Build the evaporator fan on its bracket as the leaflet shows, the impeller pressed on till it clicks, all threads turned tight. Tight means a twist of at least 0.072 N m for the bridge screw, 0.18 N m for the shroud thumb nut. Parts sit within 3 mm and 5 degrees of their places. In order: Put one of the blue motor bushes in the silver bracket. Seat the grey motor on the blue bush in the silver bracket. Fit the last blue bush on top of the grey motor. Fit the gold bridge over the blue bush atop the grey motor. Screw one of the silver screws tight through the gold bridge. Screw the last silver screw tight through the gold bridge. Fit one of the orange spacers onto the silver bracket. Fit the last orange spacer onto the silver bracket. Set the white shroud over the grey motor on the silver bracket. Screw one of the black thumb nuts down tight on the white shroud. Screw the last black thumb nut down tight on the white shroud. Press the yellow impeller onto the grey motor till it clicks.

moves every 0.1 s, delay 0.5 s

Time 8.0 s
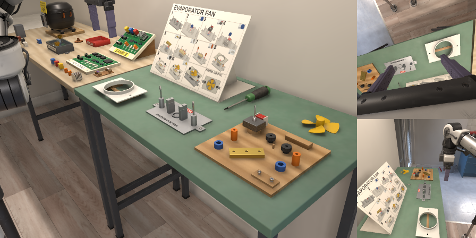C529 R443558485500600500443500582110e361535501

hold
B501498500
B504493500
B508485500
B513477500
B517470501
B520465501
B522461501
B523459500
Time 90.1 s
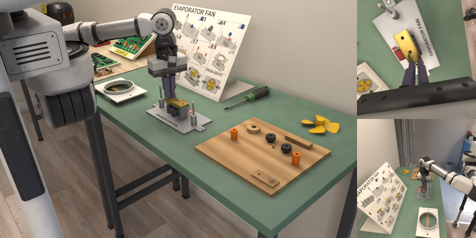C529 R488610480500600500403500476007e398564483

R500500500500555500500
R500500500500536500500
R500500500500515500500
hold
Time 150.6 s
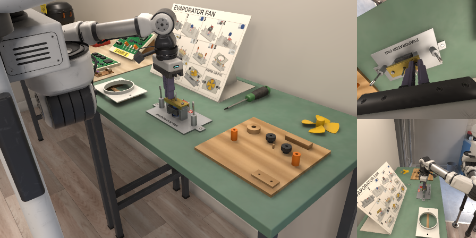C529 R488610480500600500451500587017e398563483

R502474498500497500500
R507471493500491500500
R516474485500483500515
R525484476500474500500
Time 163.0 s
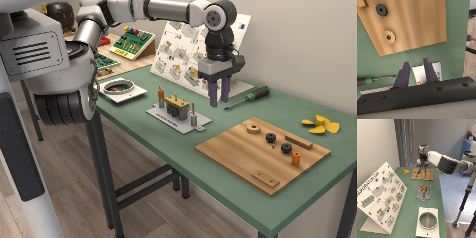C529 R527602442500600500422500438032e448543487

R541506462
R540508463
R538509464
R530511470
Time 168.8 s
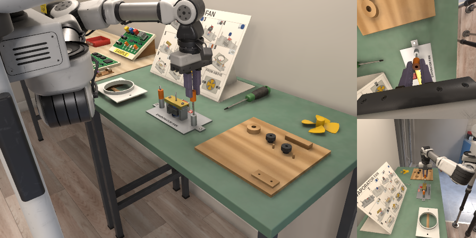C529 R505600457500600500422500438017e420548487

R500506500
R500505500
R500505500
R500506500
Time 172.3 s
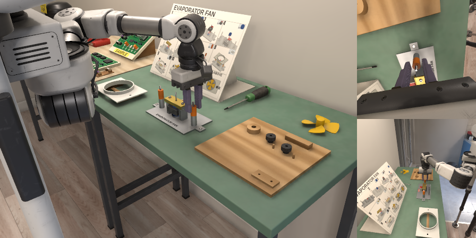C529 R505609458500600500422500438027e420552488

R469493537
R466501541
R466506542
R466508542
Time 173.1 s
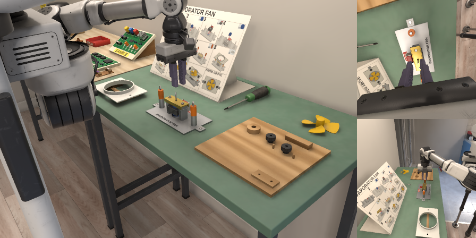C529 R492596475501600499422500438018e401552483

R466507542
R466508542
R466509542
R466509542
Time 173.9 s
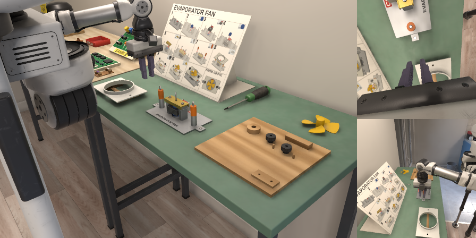C529 R466603511501600499422500438018e384557473

R487511516
R494507508
R499502502
hold
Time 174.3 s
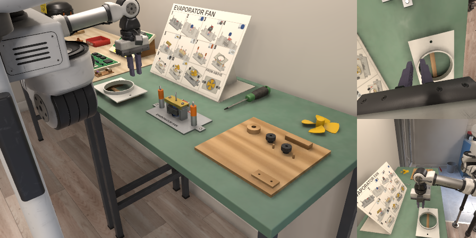C529 R454607528500600499422500438018e383560473

hold
hold
R501504502
R502509503
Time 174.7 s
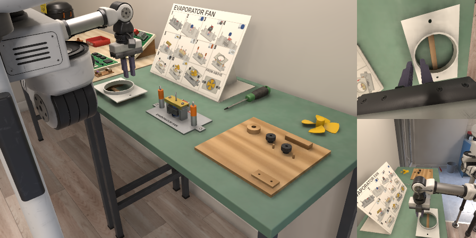C529 R449611534500600499422500438018e383562473

R502514503501500499500
R501516502
R500515501
R501511500
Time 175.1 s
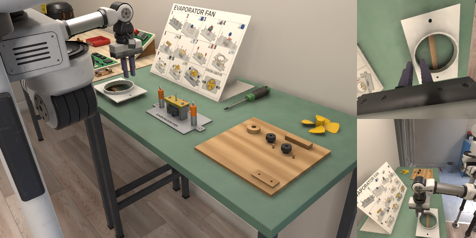C529 R449611535500600500422500438018e383562474

R501506500
R500502500
hold
R500500500500500500482
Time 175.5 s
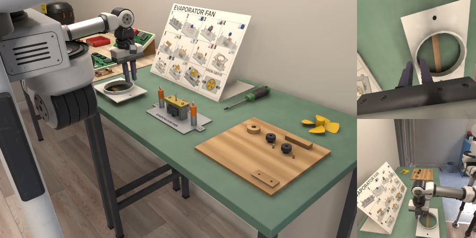C529 R450617535501600501422501438018e383565474

hold
hold
hold
hold
hold
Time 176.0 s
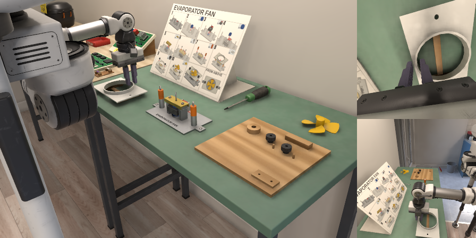C529 R450619535501600501422501438018e383566474

hold
hold
R500493500
R500484499
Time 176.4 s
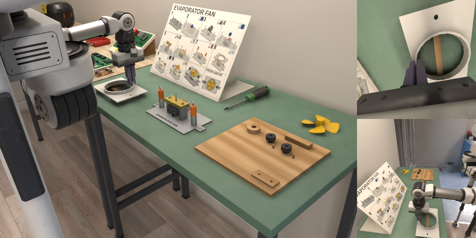C529 R450619535501600500422501438003e383566474

R504470496
R510461491
R521461482
R531468472
R539479465
R542487462
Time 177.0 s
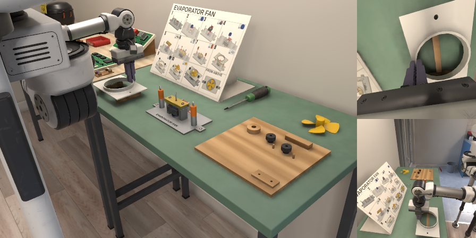C529 R450613535501600501422501438003e383563474

R543493461
R544495461
R544497461
R544497461
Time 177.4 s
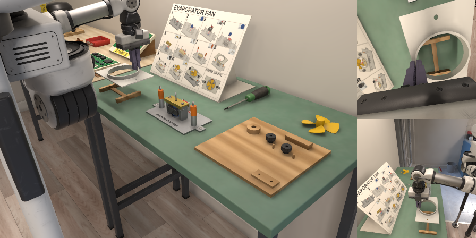C529 R461600524501600501422501438003e386555475

R544497461
R544497461499500500500
R542499463
R539502466
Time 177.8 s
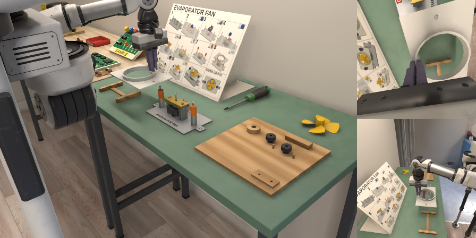C529 R478597507501600501422501438003e393552478

R529507474
R518511483500500500500
R508508492
R503503497
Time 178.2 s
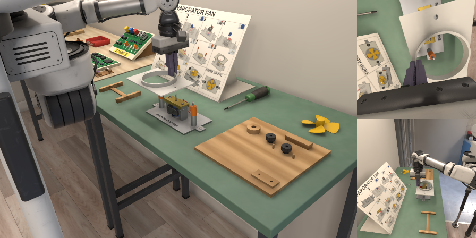C529 R495597491500600500422500438003e405548483

hold
hold
R500501500
R500502500
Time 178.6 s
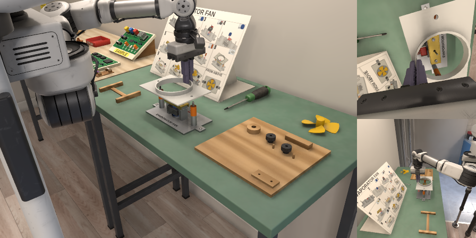C529 R503600482500600500422500438003e413548486

R500503500
R501503500
R501503500
R500504500
R500505500
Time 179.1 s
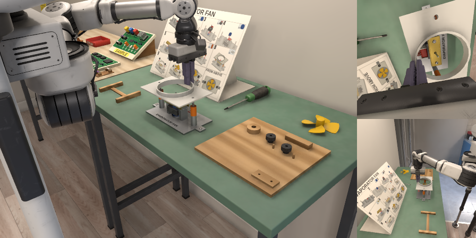C529 R504600482500600500422500438003e413548486

R500505500
R500505500
R500505500
R500506500
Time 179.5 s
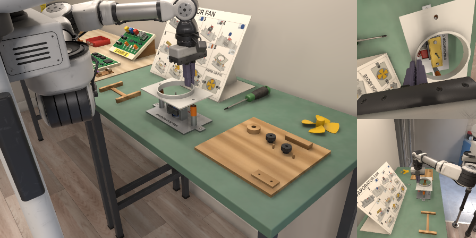C529 R504602482500600500422500438003e413549486

R500506500
R500504500
R500502500
hold
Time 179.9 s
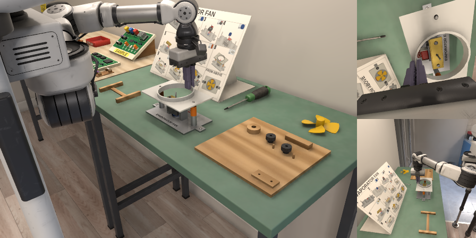C529 R504604482500600500422500438003e413550486

hold
R500501500500501500510
hold
hold
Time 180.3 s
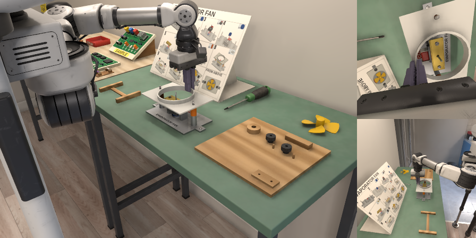C529 R504606482500600500422500438003e414550487

hold
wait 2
R500496500
R500489500
R504483497500495500527
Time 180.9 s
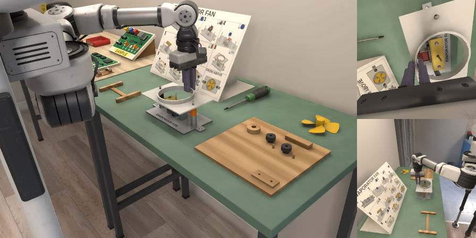C529 R504606482500600500421500438013e414551487

R510483490500487500500
R519487482500478500500
R527495474500470500500
R531501470500465500500
R533505469500464500500e537494505
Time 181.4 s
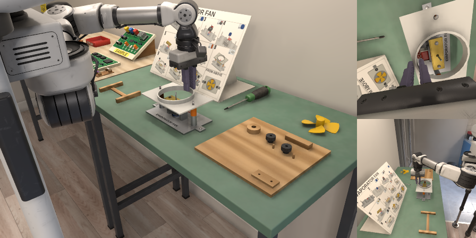C529 R504603482500600500422500438013e414549486

R533506469500463500500e538503507
R533508469500463500500e539500504
R532508469500463499500e539501502
R532508469500462499500e540505501
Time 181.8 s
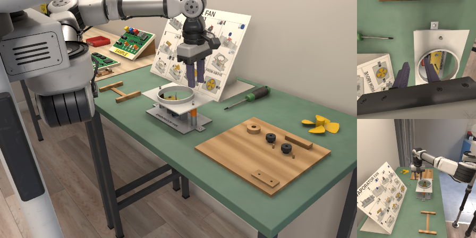C529 R512599474500600500447500415040e424542486

R532508469500462499500e541502498
R533508469500463500500e542497495
R532507469500463500500e543505495
R532508469500463500500e542507494
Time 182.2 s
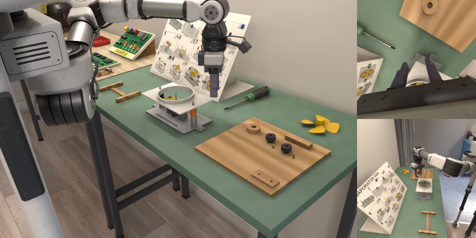C529 R525602460499600500495500400040e441542487

R532510469500463499500e541503490
R532511469500463499500
R528512472500467499500
R521514479500474500500
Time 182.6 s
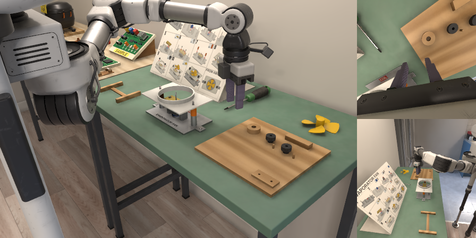C529 R537605447500600500546500411040e458543485

R514511488500484500500
R506506495500493500500
hold
hold
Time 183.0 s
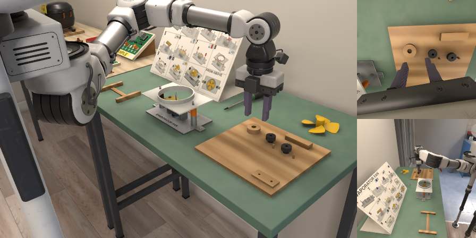C529 R550609434500600500584500446040e474543479

hold
R502507500
R503513499
R502516499
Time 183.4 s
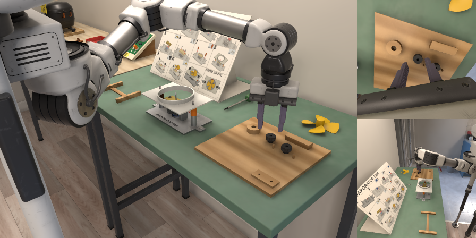C529 R554613429500600500593500464040e479543477

R501514500
R500509500
hold
hold
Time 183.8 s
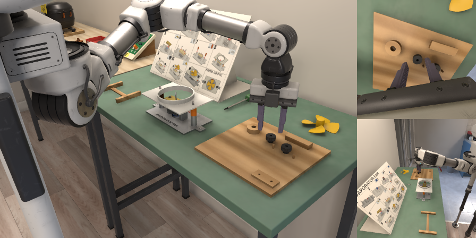C529 R555615429500600500593500463040e480544477

R500500500500500500478
hold
hold
hold
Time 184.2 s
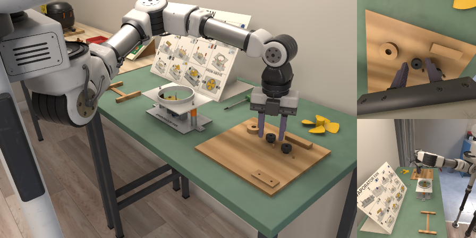C529 R555619429500600500593500463040e480546477

hold
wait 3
R500495500500500500492
R499489501
R491481507500496500500
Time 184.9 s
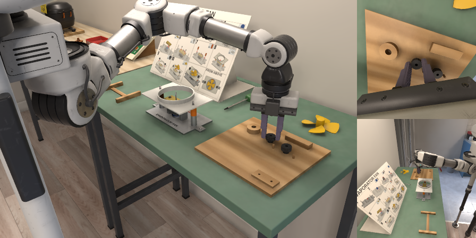C529 R555619429500600500593500463024e480546477

R481476514500492500500e475489508
R469475523500488500500e461499516
R461478529500485500500e452500517
R456483533500483500500e445496514
R454484534500483501500
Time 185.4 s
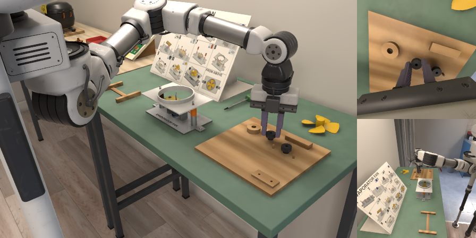C529 R554615430500600500594500465024e478544478

R454485534500483501500e444500508
R454486534500482500500e444510507
R454487534500482500500e444509503
R454486534500482501500
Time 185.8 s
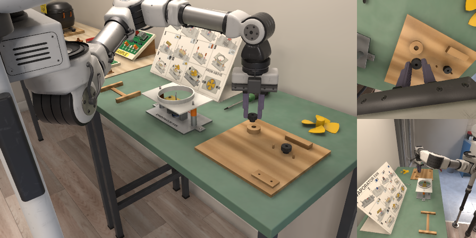C529 R540606441501600500599499484024e460542484

R455485533500482501500
R454486533500482500500
R454486534500483500500
R454486534500483501500
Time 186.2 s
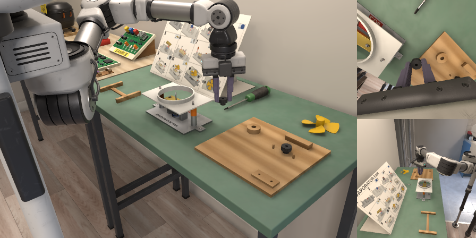C529 R522600456501600500600499509024e437544488

R454488534500482501500e456501482
R455492533500482500500
R458502531500484500500
R465512526500487501500
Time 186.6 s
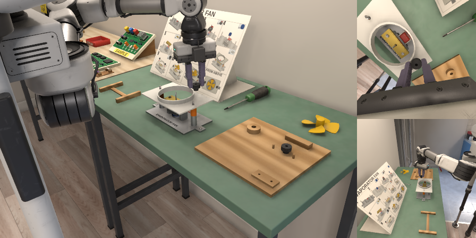C529 R504594471501600500594499534024e414542484

R478520516500491501500
R489523508
R497516502500499500500
hold
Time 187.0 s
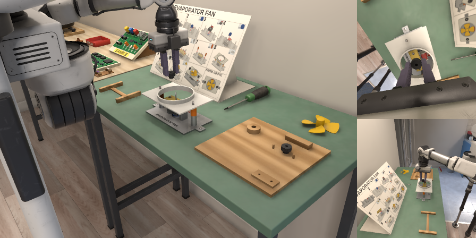C529 R486591485501600500583500556024e396543477

hold
R500500500
hold
R500502501
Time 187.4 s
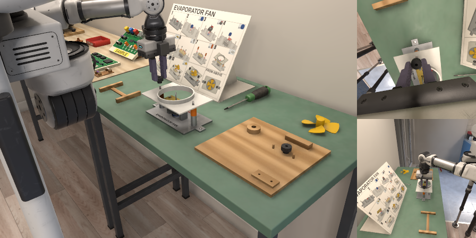C529 R480599490500600500578500562024e391547475

R500503501
R500504500
R500504500
R500505500
R500505500
R500505500
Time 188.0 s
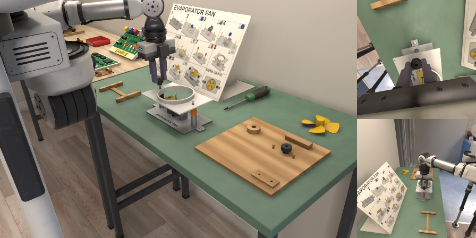C529 R480600490500600500578500562024e391547476

R500504500
R500500500
hold
hold
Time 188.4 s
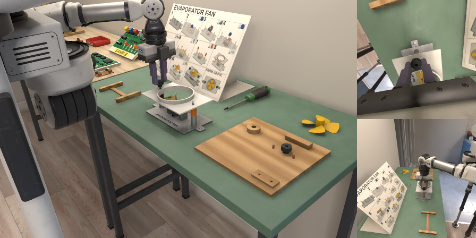C529 R480602490500600500578500562024e391548476

hold
hold
hold
R500500500500522500500
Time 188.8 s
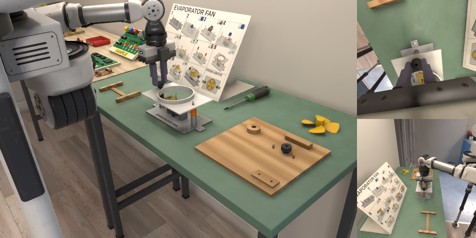C529 R480602490500600500578500562024e391548476

R500500500500545500500
R500500500500557500500
R500500500500557500500
R500500500500558500500e501518505
R500500500500558500500
R500500500500558500500e501503501
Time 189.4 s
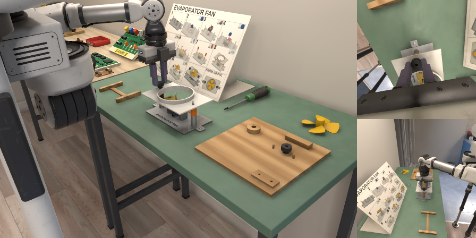C529 R480602490500600500589500546024e391550477

R500500500500558500500
R500500500500558500500e500504501
R500500500500558500500e500496499
R500500500500557500500
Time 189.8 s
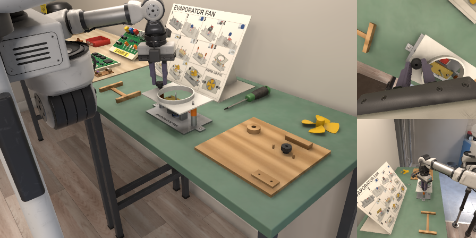C529 R480602490500600500594500467024e391557478

R500500500500557500500
R500500500500558500500e500501500
R500500500500558500500e498494498
R500500500500558500500
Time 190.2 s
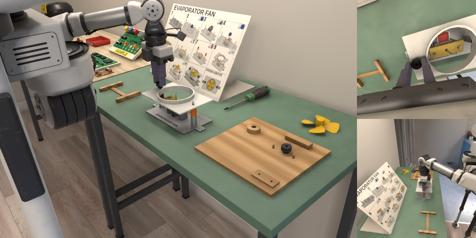C529 R480602490500600500541500409024e391557478

R500500500500558500500e500500500
R500500500500558500500e500496499
R500500500500558500500
R500500500500558500500e500500500
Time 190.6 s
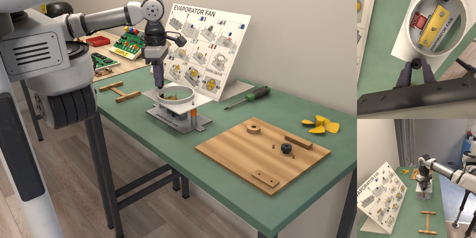C529 R480602490500600500462500407024e391557478

R500500500500558500500e500496499
R500500500500558500500
R500500500500558500510e501507502
R500500500500558500509e501498500
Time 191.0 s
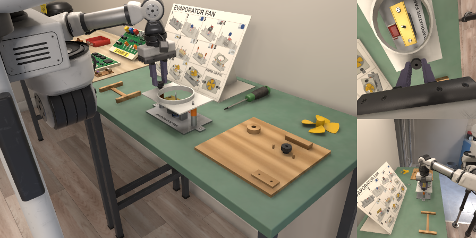C529 R480602490500600500407500464024e391558478

R500500500500554500500
R500500500500535500500
hold
hold
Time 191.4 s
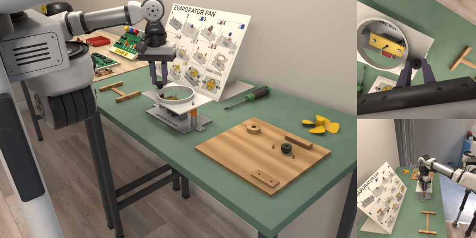C529 R480602490500600500410500543024e392558479

R500500500500496500500
R500500500500477500500e498490497
R500500500500456500500
R500499500500444500500
